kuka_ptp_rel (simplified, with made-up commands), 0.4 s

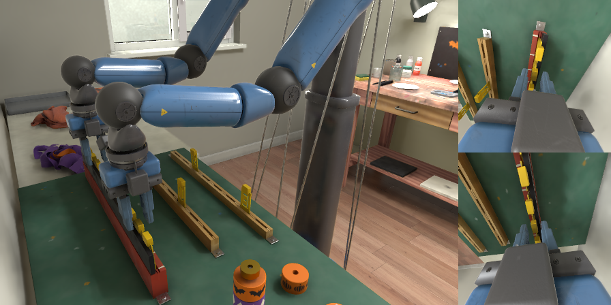R joints -9 34 64 0 -100 -81, 624 -134 134, -2 0 -100, 100 0 -2, 29. L joints -4 34 66 0 -100 93, 626 180 135, -2 0 -100, 100 0 -2, 29. Torso joints 812. Base. Camera 773 703 515, -51 -75 -42, -83 56 1

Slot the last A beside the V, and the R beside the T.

R: PTP_REL {A1 -1.40, A2 -12.38, A3 25.61, A4 -0.97, A5 -6.95, A6 1.09}
R: GRIP(68.6)
L: PTP_REL {A1 -0.56, A2 -12.28, A3 25.33, A4 -0.55, A5 -6.73, A6 0.39}
L: GRIP(68.6)
